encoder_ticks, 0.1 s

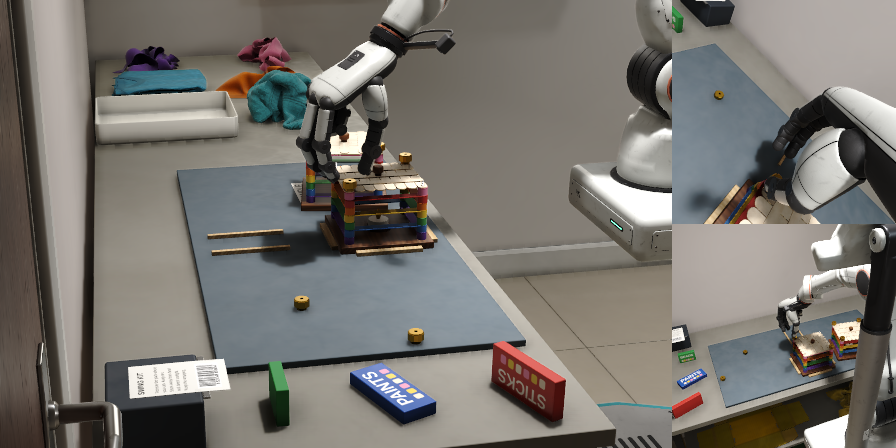R joints 0 7 117 15 25 -36, 629 52 164, 0 -1 -100, 97 23 0, 39, tips 21 36 177, 34 96 178, 9 96 178, -14 57 94, -30 55 84. Torso joints 482. Base. Camera 981 1706 711, -18 -92 -36, -98 20 0
2046,2123,3377,2214,2332,1633,39,21,36,177,34,96,178,9,96,178,-14,57,94,-30,55,84,482,0,0,2048

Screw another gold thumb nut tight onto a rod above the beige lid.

2000,2195,3322,2264,2324,1569,39,21,36,177,34,96,178,9,97,178,-14,57,93,-30,56,84,482,0,0,2048
